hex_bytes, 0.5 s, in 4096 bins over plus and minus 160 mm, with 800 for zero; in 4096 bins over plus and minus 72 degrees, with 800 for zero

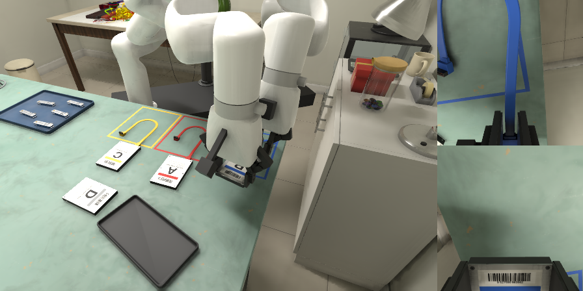R 29 377 376, 0 100 0, -84 0 55, 69. L 103 382 458, -17 95 -25, 84 0 -55, 13. Camera 462, 0 64 77, 100 1 0

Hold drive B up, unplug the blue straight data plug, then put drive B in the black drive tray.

7FF7FF80080080080054387C7FF7DA800800800FFF
